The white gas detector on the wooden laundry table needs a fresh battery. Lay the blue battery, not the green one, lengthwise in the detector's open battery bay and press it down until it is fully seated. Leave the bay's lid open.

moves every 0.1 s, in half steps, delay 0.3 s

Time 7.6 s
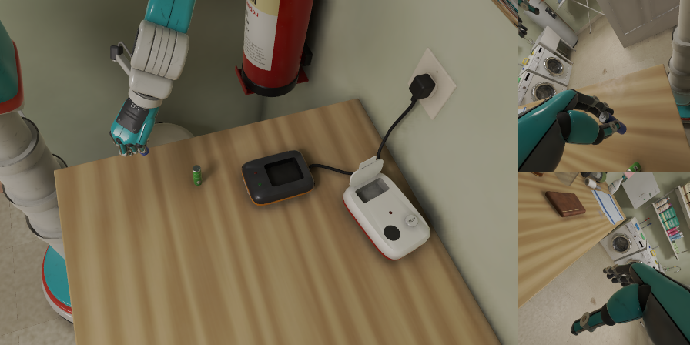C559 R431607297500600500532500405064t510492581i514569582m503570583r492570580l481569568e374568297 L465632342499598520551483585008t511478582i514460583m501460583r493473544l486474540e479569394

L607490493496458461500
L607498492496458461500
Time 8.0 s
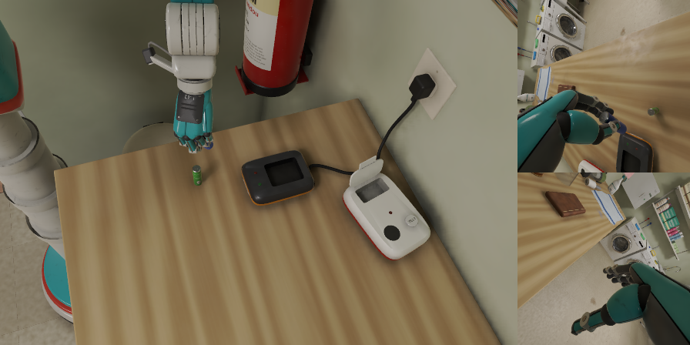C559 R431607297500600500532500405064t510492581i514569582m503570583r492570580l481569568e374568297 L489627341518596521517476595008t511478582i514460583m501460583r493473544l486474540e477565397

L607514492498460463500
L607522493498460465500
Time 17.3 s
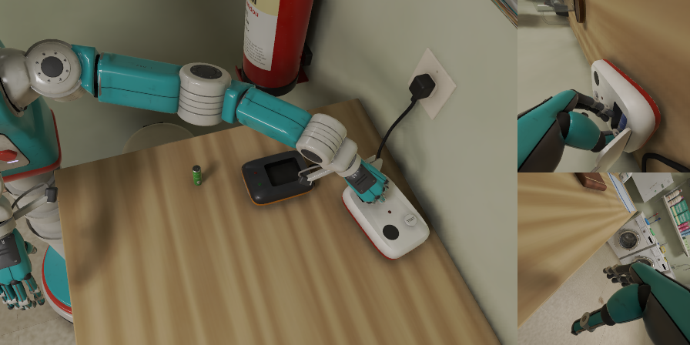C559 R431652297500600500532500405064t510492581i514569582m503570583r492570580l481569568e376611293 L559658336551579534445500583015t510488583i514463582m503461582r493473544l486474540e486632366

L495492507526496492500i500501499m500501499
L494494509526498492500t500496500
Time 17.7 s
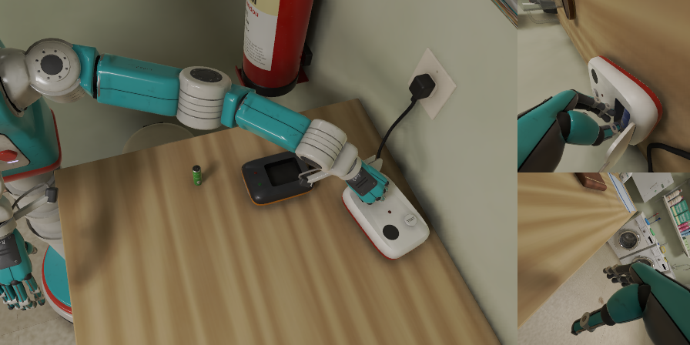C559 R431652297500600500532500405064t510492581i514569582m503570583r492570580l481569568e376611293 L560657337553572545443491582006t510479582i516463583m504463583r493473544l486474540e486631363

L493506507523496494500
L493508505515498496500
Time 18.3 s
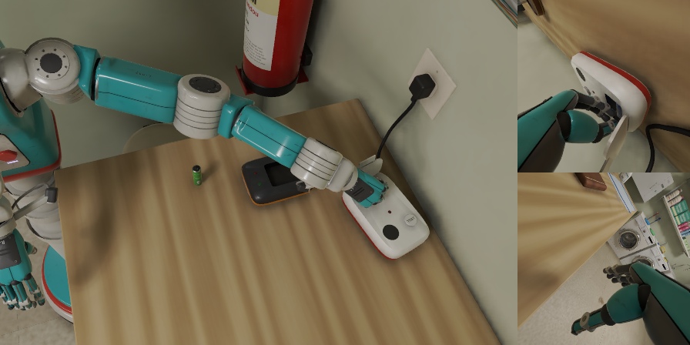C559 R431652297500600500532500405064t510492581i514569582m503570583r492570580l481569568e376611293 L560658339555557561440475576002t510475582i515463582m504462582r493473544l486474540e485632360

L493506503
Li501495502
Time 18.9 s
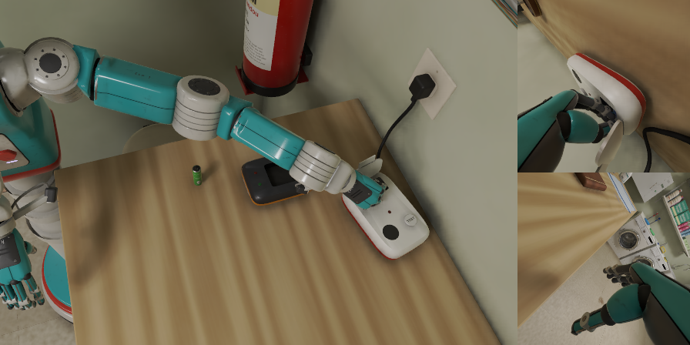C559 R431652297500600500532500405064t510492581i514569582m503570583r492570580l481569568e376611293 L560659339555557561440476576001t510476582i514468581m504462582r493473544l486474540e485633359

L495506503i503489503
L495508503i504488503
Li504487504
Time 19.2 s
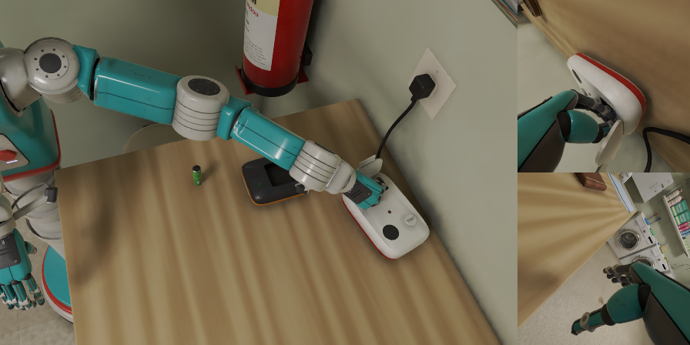C559 R431652297500600500532500405064t510492581i514569582m503570583r492570580l481569568e376611293 L560659339555557561440476576001t510476582i514468581m504462582r493473544l486474540e485633359

Li505486504
L496498501i505485504
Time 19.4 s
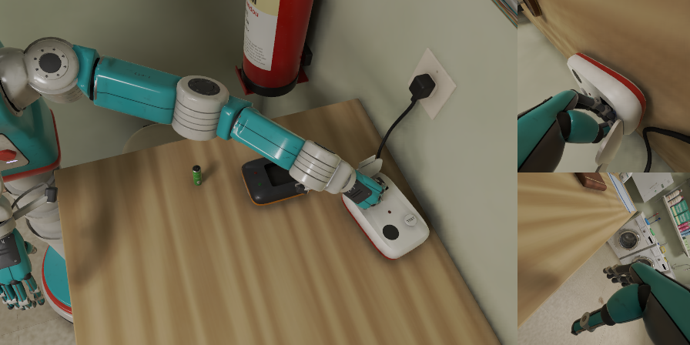C559 R431652297500600500532500405064t510492581i514569582m503570583r492570580l481569568e376611293 L560659339555557561440476576001t510476582i514468581m504462582r493473544l486474540e485633359

L496486501i506484504
R498498502 L495470503
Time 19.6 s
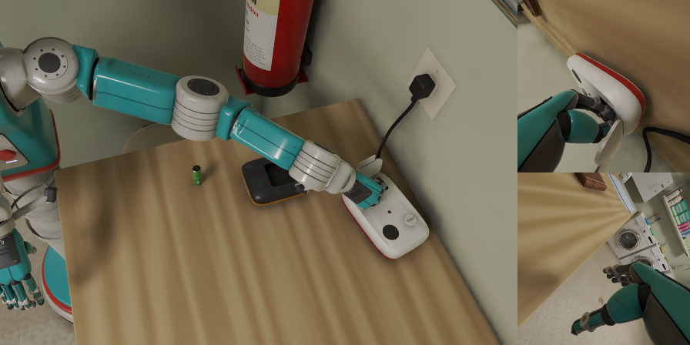C559 R431652297500600500532500405064t510492581i514569582m503570583r492570580l481569568e376611293 L560659339555557561440476576001t510476582i514467581m504462582r493473544l486474540e485633359

L495460505
L493470503i499502500
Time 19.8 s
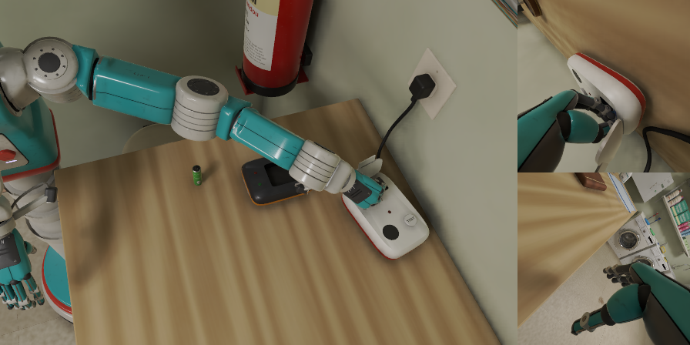C559 R431652297500600500532500405064t510492581i514569582m503570583r492570580l481569568e376611293 L559659339555557561440476576001t510476582i515466581m504462582r493473544l486474540e485633359

L491486503i496509498
Li496510498
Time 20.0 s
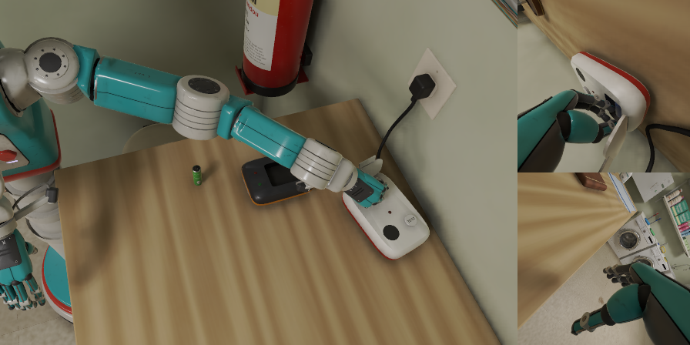C559 R431652297500600500532500405064t510492581i514569582m503570583r492570580l481569568e376611293 L560657339555557561440475576007t510476582i519454585m504462582r493473544l486474540e485632359

hold
L493494503t500507500i499496499m500494500
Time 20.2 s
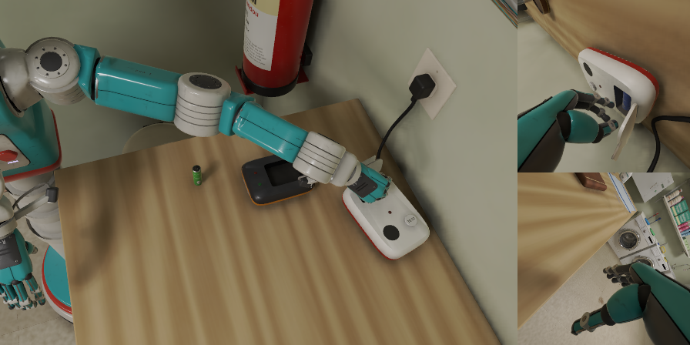C559 R431652297500600500532500405064t510492581i514569582m503570583r492570580l481569568e376611293 L560653339555557561440475576008t510475582i520453585m504462582r493473544l486474540e486630360

L490476500t500518500i500483500m500482500
L485454495t500520500i500481500m500481500
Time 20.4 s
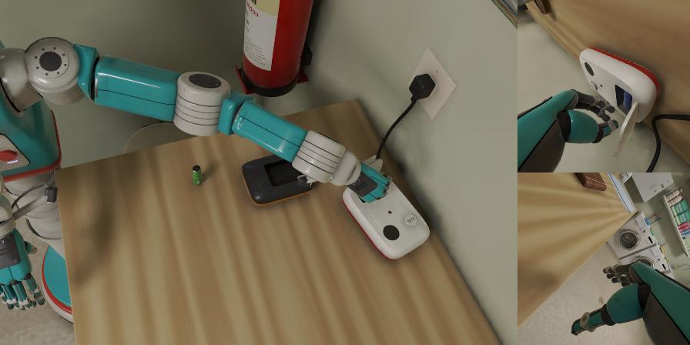C559 R431652297500600500532500405064t510492581i514569582m503570583r492570580l481569568e376611293 L560653339555557561440475576004t510475582i517460583m504462582r493473544l486474540e486630360

L473438493m500486500
L461432493
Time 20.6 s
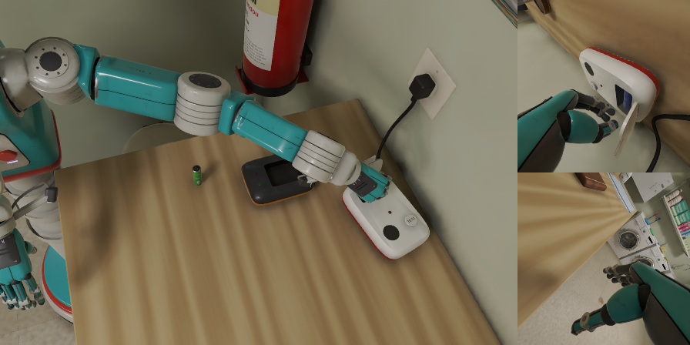C559 R431652297500600500532500405064t510492581i514569582m503570583r492570580l481569568e376611293 L560653339555557561440475576005t510477582i516461583m504461582r493473544l486474540e486630360

L456440495
L460454497
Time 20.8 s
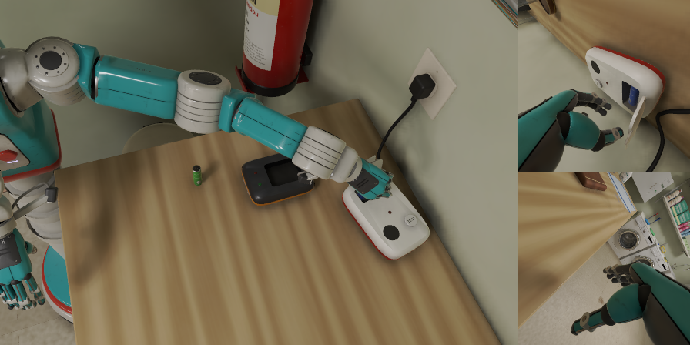C559 R431652297500600500532500405064t510492581i514569582m503570583r492570580l481569568e376611293 L559648338555557561440475576031t510489582i516448583m504448583r493473544l486474540e486629360

L474474500
hold
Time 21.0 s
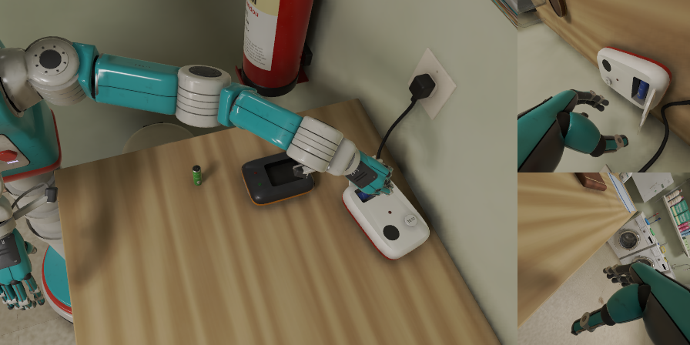C559 R431652297500600500532500405064t510492581i514569582m503570583r492570580l481569568e376611293 L555641337555557561440475576043t510496582i516443583m504443583r493473544l486474540e486628362

L496498501
hold
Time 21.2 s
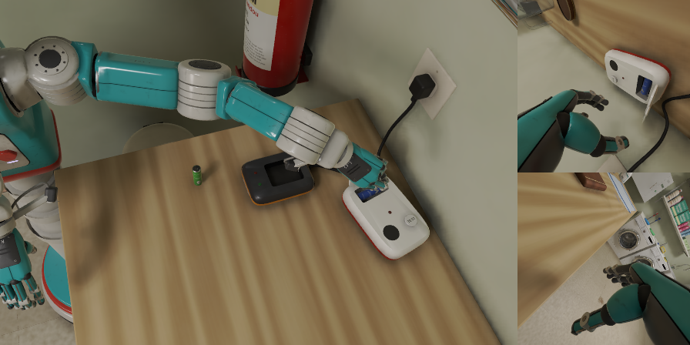C559 R431652297500600500532500405064t510492581i514569582m503570583r492570580l481569568e376611293 L551636336555557561440475576044t510496582i516442583m504442583r493473544l486474540e486627364

hold
hold
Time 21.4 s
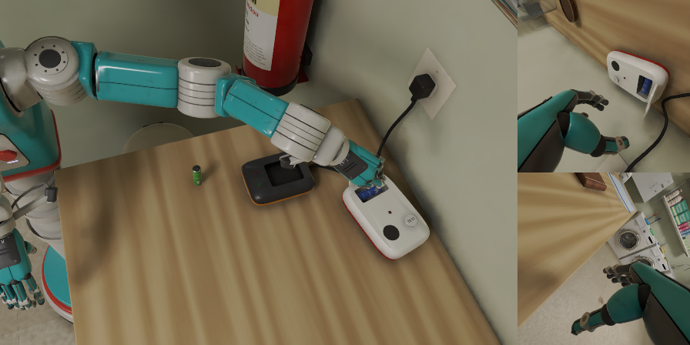C559 R431652297500600500532500405064t510492581i514569582m503570583r492570580l481569568e376611293 L550635336555557561440475576044t510497582i516442583m504442583r493473544l486474540e486626365

hold
hold
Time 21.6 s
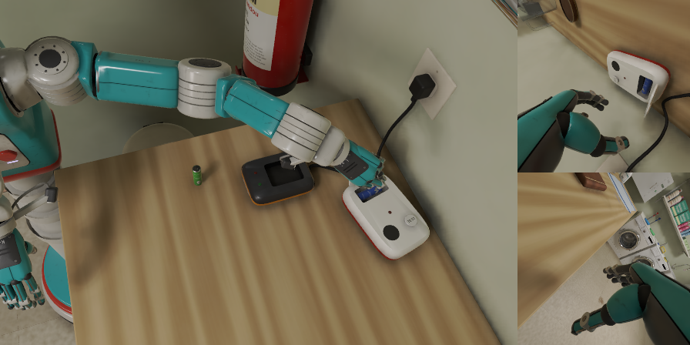C559 R431652297500600500532500405064t510492581i514569582m503570583r492570580l481569568e376611293 L550635336555557561440475576044t510497582i516442583m504442583r493473544l486474540e486626364

hold
hold
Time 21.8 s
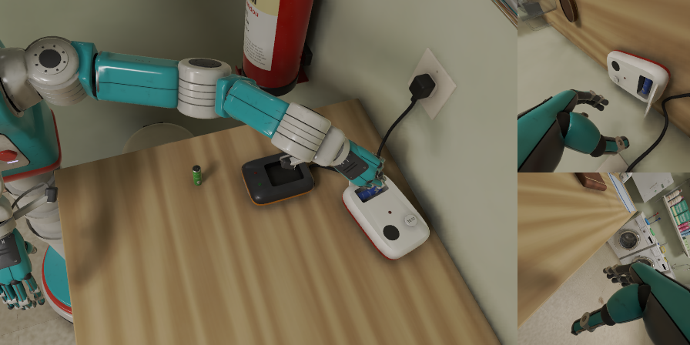C559 R431652297500600500532500405064t510492581i514569582m503570583r492570580l481569568e376611293 L550635336555557561440475576044t510497582i516442583m504442583r493473544l486474540e486626364

hold
hold
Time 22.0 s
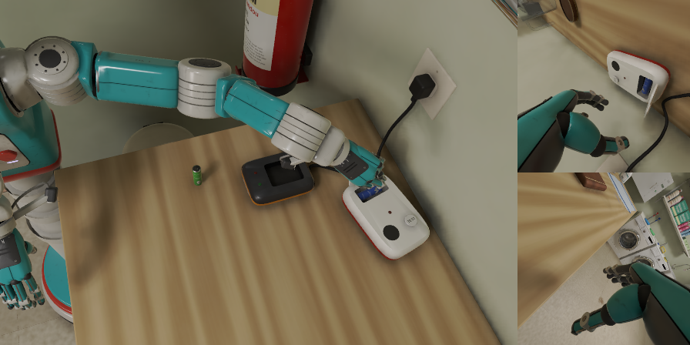C559 R431652297500600500532500405064t510492581i514569582m503570583r492570580l481569568e376611293 L550635336555557561440475576044t510497582i516442583m504442583r493473544l486474540e486626364

hold
hold
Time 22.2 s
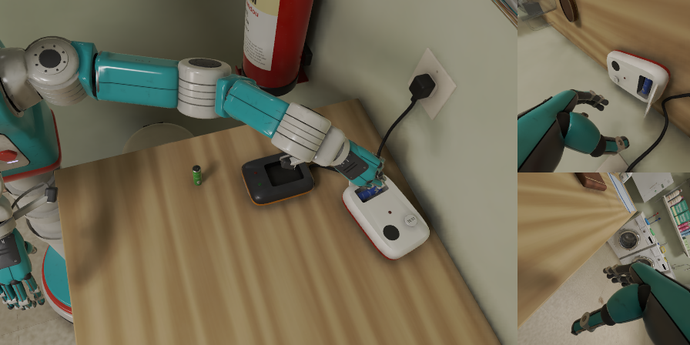C559 R431652297500600500532500405064t510492581i514569582m503570583r492570580l481569568e376611293 L550635336555557561440475576044t510497582i516442583m504442583r493473544l486474540e486626364

done
